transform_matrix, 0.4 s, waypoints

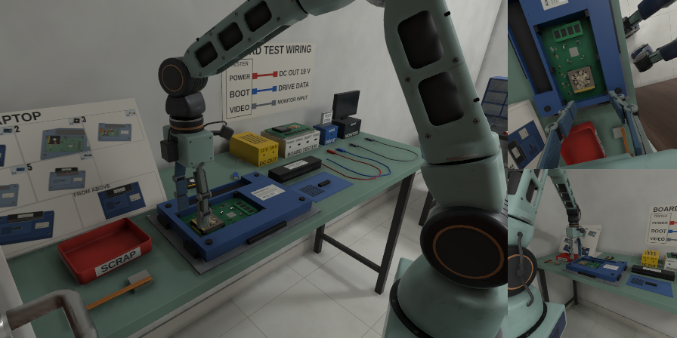R 511 6 79, 0 0 -100, -94 34 0, 72. Base. Camera 122 442 440, 44 -80 -42, -87 -49 3
matrix: -0.340 -0.940 0.002 0.511 -0.940 0.340 0.000 0.006 -0.001 -0.002 -1.000 0.079; gripper: 0.072
base: 0.000 0.000 0.000

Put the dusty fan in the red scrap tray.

matrix: -0.340 -0.940 0.002 0.510 -0.940 0.340 -0.004 -0.041 0.003 -0.003 -1.000 0.063
